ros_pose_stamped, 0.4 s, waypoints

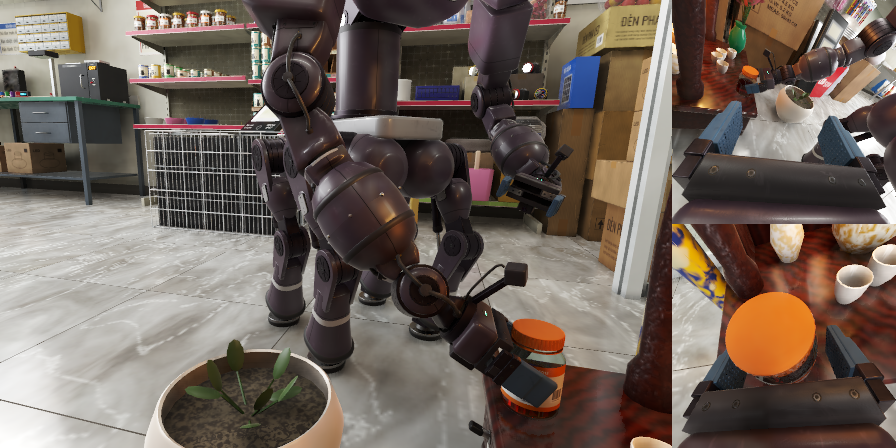R 629 -131 252, 63 60 -49, 69 -73 -1, 94. L 404 160 435, 41 -91 -7, -86 -41 31, 94. Camera 899 -592 536, -85 49 -20, 50 87 2
right_pose: {position: {x: 0.6289, y: -0.1310, z: 0.2524}, orientation: {x: -0.803, y: -0.319, z: -0.466, w: 0.189}}
right_gripper: {position: 0.0940}
left_pose: {position: {x: 0.4044, y: 0.1597, z: 0.4353}, orientation: {x: 0.669, y: -0.298, z: 0.506, w: 0.455}}
left_gripper: {position: 0.0940}

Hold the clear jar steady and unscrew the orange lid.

right_pose: {position: {x: 0.6286, y: -0.1309, z: 0.2523}, orientation: {x: -0.802, y: -0.321, z: -0.466, w: 0.190}}
right_gripper: {position: 0.0540}
left_pose: {position: {x: 0.4045, y: 0.1596, z: 0.4353}, orientation: {x: 0.669, y: -0.298, z: 0.506, w: 0.455}}
